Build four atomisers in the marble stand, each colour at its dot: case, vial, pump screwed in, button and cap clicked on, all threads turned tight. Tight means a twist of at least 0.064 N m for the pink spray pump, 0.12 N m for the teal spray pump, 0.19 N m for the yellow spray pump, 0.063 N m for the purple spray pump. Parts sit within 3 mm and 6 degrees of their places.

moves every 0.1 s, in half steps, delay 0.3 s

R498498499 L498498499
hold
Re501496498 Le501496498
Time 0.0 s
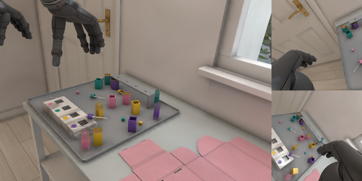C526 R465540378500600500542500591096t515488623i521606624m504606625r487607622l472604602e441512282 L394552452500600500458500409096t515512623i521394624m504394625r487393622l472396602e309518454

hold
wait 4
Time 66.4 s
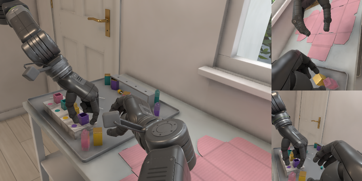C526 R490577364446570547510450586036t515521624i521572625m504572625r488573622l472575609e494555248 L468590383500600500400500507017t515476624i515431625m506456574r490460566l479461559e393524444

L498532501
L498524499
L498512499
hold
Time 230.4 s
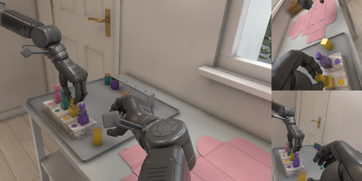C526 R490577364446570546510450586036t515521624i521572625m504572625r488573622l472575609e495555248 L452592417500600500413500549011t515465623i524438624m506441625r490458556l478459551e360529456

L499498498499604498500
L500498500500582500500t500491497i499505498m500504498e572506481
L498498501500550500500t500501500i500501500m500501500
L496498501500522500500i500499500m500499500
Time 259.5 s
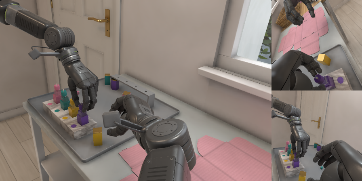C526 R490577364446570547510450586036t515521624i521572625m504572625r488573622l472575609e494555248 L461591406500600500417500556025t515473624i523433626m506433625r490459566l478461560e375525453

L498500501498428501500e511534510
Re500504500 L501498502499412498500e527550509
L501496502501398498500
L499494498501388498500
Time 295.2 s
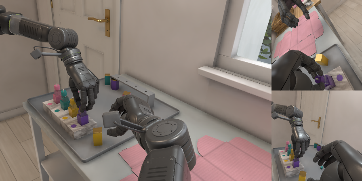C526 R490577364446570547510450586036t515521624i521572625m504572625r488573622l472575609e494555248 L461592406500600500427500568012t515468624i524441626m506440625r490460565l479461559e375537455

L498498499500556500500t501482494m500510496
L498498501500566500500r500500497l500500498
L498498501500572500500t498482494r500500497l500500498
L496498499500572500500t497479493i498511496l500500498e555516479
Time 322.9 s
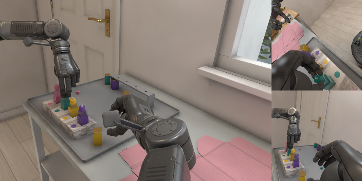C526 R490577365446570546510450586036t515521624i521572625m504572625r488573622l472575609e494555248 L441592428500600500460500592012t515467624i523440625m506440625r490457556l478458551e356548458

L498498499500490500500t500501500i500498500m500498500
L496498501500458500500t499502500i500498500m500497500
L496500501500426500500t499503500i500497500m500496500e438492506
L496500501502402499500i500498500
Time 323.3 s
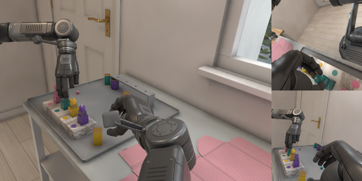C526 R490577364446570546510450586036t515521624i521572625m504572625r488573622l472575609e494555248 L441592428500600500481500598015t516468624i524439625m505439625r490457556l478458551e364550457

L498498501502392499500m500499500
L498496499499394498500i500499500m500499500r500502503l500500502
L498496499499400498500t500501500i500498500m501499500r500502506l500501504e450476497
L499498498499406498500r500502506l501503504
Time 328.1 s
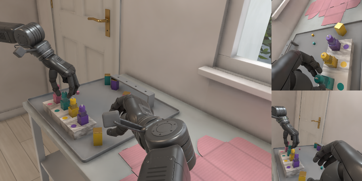C526 R490577364446570546510450586036t515521624i521572625m504572625r488573622l472575609e494555248 L441593428499600500400499503024t515473625i524434625m506434626r490460564l479462558e343547457

L500498500502382499500t500497500i499503500m500503500l500499501
L500498500502388499500t500494500i499505500m500506500e617500488
L500498500502398501500i500505500e609472484
L498498501501428502500t500497499i500502499m500502499e576458484
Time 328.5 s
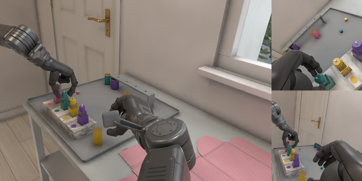C526 R490577365446570546510450586036t515521624i521572625m504572625r488573622l472575609e495555248 L441593428500600499423499436024t515473625i524434625m507434626r490460566l478461559e354548458

L496498501501460502500t501490496i499505498m499505497r500500498l501500499
Lt502482494i499508498m499510496r500500497l501500497e514484496
Lt503475490i498512496m499513494r500500497
Lr500500497l501500497
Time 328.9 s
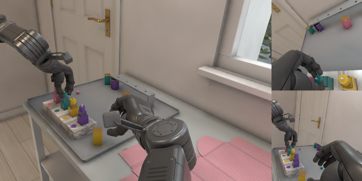C526 R490577364446570547510450586036t515521624i521572625m504572625r488573622l472575609e494555248 L441593428501600500471500404015t515469624i524439625m507437626r490460566l478461559e373544455

Li498512495m500512494r500500497
Lt502477491m500512495r500500497l500500498
Lt502479492i498511496m500511495r500500497l500500498
L498498499500506500500t501480493i498509497m499510496l500499498e496490501
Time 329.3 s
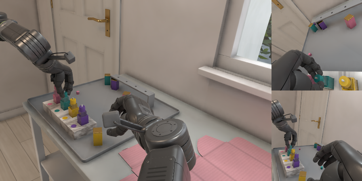C526 R490577364446570546510450586036t515521624i521572625m504572625r488573622l472575609e494555248 L441593428500600500474500403010t515466623i523440625m506440625r490460562l479461556e375542455

L498498499500524500500t501483494i498508497m499508496r500499497l500499498e482474503
L498498501500554500500t501485495i499507498m500507497l500499498
L496498501500586500500t501486496
L496498501500606500500i499507498r500499499l500499499
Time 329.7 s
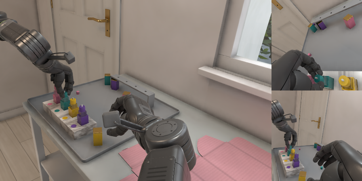C526 R490577364446570547510450586036t515521624i521572625m504572625r488573622l472575609e494555248 L441593428500600500472500404011t515466624i523441625m506440625r490460559l479460553e374542455

L496498501499614498500t500487496m500506498
L498498501499612498500t499488496i499506498m500505498r499499499
L498498501498606499500t499490496i499505498r499499499
L498498501498600499500t499491497m500504498e445498496
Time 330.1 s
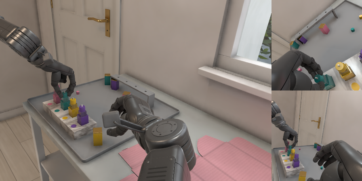C526 R490577364446570547510450586036t515521624i521572625m504572625r488573622l472575609e494555248 L441593428499600500425499434011t516466624i524440625m506440625r490458557l478459551e361540457

L498498501498594499500
L498498501499590498500t500485495i499507497m499506497r500499500
L500498500499590498500t500481494i498509497m499508497
L500498500499590498500t501480493i498509497m499509497e523528502
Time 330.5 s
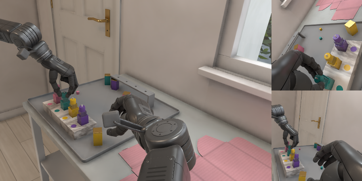C526 R490577364446570547510450586036t515521624i521572625m504572625r488573622l472575609e494555248 L441593428499600500400499497012t515467624i524440625m507440625r490458556l478459551e345541458

L500498500499598498500t501480493i498510497e544544503
L498498499500608500500t501482493m500509496
L498498499500612500500t500484494i498509497m500508496
L499498498500606500500t500486495i499507497m500506497
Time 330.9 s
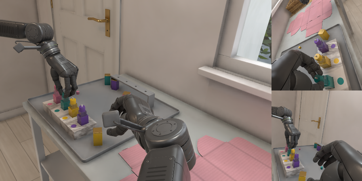C526 R490577365446570546510450586036t515521624i521572625m504572625r488573622l472575609e494555248 L441593428500600500415500553011t515466624i523440625m506440625r490457556l478459551e345543458

L499498498500578500500t500494498i500503499m500503499
L498498499500546500500t500499500i501500500m500500501
L496498499500516500500t500501500i500499500m500499500
L496498499500498500500t500501500i499498500m500498500
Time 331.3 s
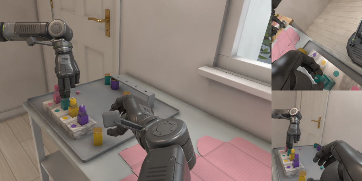C526 R490577365446570546510450586036t515521624i521572625m504572625r488573622l472575609e494555248 L441593428500600500470500595011t515466624i524440625m506440625r490457556l478459551e359549458

L498500501500468500500t500502500i499498500e472492503
L498500501502436499500t500503500i500496500m500496500
L496498501502406499500i500497500
L496498501500394500500
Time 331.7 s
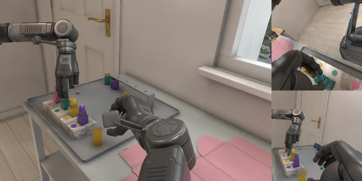C526 R490577364446570547510450586036t515521624i521572625m504572625r488573622l472575609e494555248 L441593428500600500479500598016t516469624i524438625m506438625r490457556l478459551e364550457

L498496501499392498500t500501500r500501502l500501501e430478500
L499496498499400498500i500499500m500499500r500500504l500501504
L499496498499404498500t500501500r500501504l500501503
L498498499498406501500l501501505
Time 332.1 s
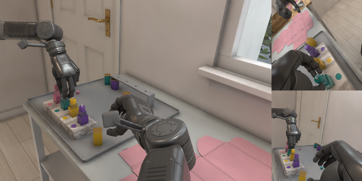C526 R490577364446570547510450586036t515521624i521572625m504572625r488573622l472575609e494555248 L441593428499600500427499568022t515471624i523435625m506434625r490457556l478459551e351548458

L498498499500406500500r500503504l501501504
L498498501500404500500t500501500r500502504l501501504
L500498500500398500500l500500502
L500498500499390498500r500500502l500500501
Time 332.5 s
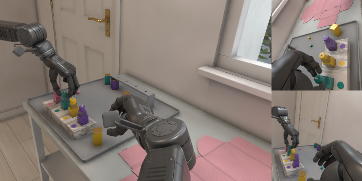C526 R490577364446570546510450586036t515521624i521572625m504572625r488573622l472575609e494555248 L441593428499600500401499512023t515472624i523434625m506434625r490458561l478460556e343544458

L500496500502386499500r500500502
L500496500502384499500t500497501i500502501m500504500
L499498498502390499500t500496501i500503501m500505500e618500485
L498500499501406502500t500495500i500505500m500505500e601492482
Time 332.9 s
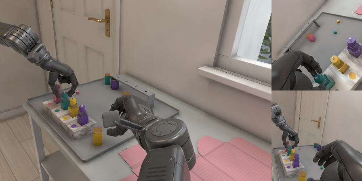C526 R490577365446570546510450586036t515521624i521572625m504572625r488573622l472575609e495555248 L441593428500600499415500447024t515473624i523434625m506434625r490460565l478461559e350544458

L498498501501438502500t500495499m500503499
L498498501501470502500t501487496i499507498m500506497r500499498l501500499
L496498501501494502500t502479493i499509497m500510496r500500497l501500497
L496498499500514500500t501485495i499507497m500507497r500500497
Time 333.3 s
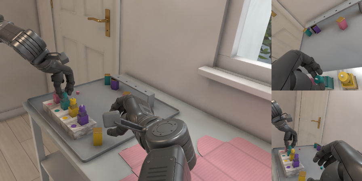C526 R490577364446570546510450586036t515521624i521572625m504572625r488573622l472575609e494555248 L441593428501600500467500406017t515469625i524438626m506438626r490460566l478461559e371545456

L496498501500546500500t501486495i499508497m500508497r500500497l501500497
L498500501500576500500r500500497
L496498501500598500500r500500497l500500498e396492515
L496498501500610500500t501484495r500500497l500500498
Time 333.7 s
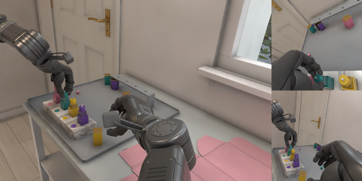C526 R490577364446570546510450586036t515521624i521572625m504572625r488573622l472575609e494555248 L441593428500600500468500405011t515466624i524440625m506439625r490460563l479461556e374544455

L496498501498612501500l500499498
L498500501498610499500r500499497l500499498
L500498500498602499500t500486495l500499498
L498498501499598498500t499487496i498507498m500506498e460496498
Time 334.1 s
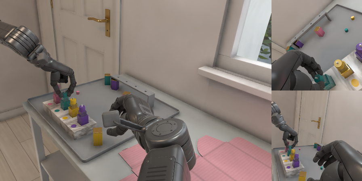C526 R490577364446570547510450586036t515521624i521572625m504572625r488573622l472575609e494555248 L441593428499600500417500444011t516466624i524440625m506440625r490460559l479461554e357543458

L498498501499594498500t498488496m500505498r500499499l500499499
L500498500499592498500t498489496i499506498
L500498500498574499500t497490497m500504499r499498499
L499498498498546499500t497491497i499505499
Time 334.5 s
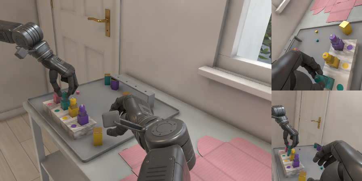C526 R490577365446570546510450586036t515521624i521572625m504572625r488573622l472575609e494555248 L441593428499600500400499508011t517466624i524440625m506440625r490459557l478459551e344543458

L498498499499520498500t498495499i499502500m500501500r500499500
Lt500499500i499500500m500499500r501501500
Lt500501500i500500499m500498500
Lt500501500i500499500m500498500r500501500
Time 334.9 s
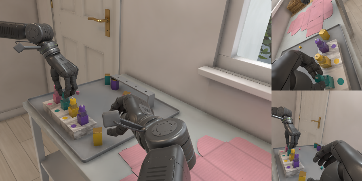C526 R490577365446570546510450586036t515521624i521572625m504572625r488573622l472575609e495555248 L441593428500600499412500547012t518467624i524439625m506441625r490458556l478459551e345545458

Lt499502500i500498500m500497500
Lt499503500i500496500m500496500
Lm500496500
Lt500502500r500500501l500500501
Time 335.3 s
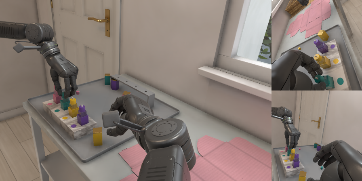C526 R490577364446570546510450586036t515521624i521572625m504572625r488573622l472575609e494555248 L441593428500600500413500549016t518469625i524438625m506438625r491459556l478459551e345545458

Lt499502500r500501504
Lt498501500i500499500l501502505
Lr500501506l500501503
Ll501502504
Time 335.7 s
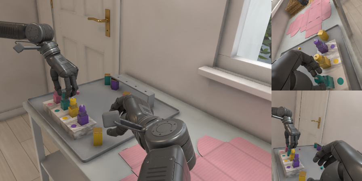C526 R490577364446570546510450586036t515521624i521572625m504572625r488573622l472575609e494555248 L441593428500600500413500549022t517472625i524434625m506434625r490459557l478459552e345545458

Lm500499500r500500504l501502503
Ll501501503
hold
Lr499500501
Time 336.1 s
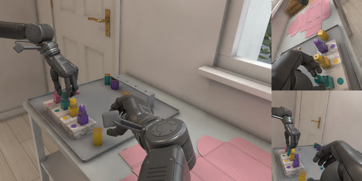C526 R490577364446570546510450586036t515521624i521572625m504572625r488573622l472575609e494555248 L441593428500600500413500549024t516473625i524434625m506434625r491460563l479461556e345545458

L499496498l500500501
L499494498t499496500i500502500m500503500r500500501
Lt499494500i500504500m500504500
Li500504500m500504500
Lt500494499i500504500m500504500
Lt500500499i500504500m500504500
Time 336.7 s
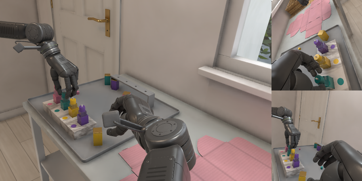C526 R490577365446570546510450586036t515521624i521572625m504572625r488573622l472575609e494555248 L441593428500600500413500549023t515472625i524434625m506434625r490460566l479461559e345545458

Li500505500m501500500
Lt501493498i500502499m500502499
Lt502480494i499505498m500506497r500500497l500499498
Lt503473490i498508496m499511495l501500497
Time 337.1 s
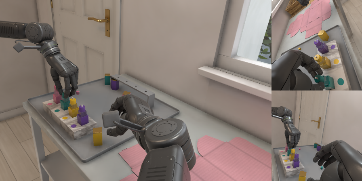C526 R490577364446570546510450586036t515521624i521572625m504572625r488573622l472575609e494555248 L441592428500600500413500549014t515468625i524439625m506438625r490460566l479462559e345545458

Lt502481493i498508497m499509496r500500497l501500497
L498498501500506500500t501483494i498509497m499510496r500500497l501499497
L498498501500522500500t501483494r500500497l500500498
L498498499500542500500r500500497l500500498
